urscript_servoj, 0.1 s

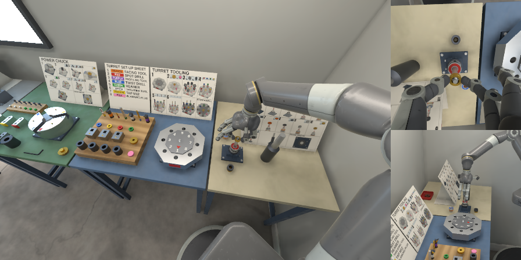R joints -6 34 50 101 -46 68 -74, 448 379 1015, -2 3 -100, -51 86 4, 24, tips 0 -26 175, 30 94 176, 0 22 178, -30 95 176. Torso joints 774. Base. Head 46 52. Camera -8 211 1636, 43 44 -79, 72 -70 0
servoj([-0.1001, 0.5936, 0.8641, 1.7683, -0.8089, 1.1805, -1.2909])
rq_move(215)
set_thumb([0.000, -0.026, 0.175])
set_index([0.030, 0.094, 0.176])
set_middle([0.000, 0.022, 0.178])
set_ring([-0.030, 0.095, 0.176])
set_torso([0.774])
set_base([0.000, 0.000, 0.0000])
set_head([0.8013, 0.9084])

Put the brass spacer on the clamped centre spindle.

servoj([-0.1074, 0.6076, 0.8544, 1.7760, -0.8148, 1.1568, -1.2743])
rq_move(239)
set_thumb([0.000, -0.019, 0.173])
set_middle([0.000, 0.010, 0.174])
set_ring([-0.030, 0.094, 0.177])
set_base([0.000, 0.000, 0.0002])
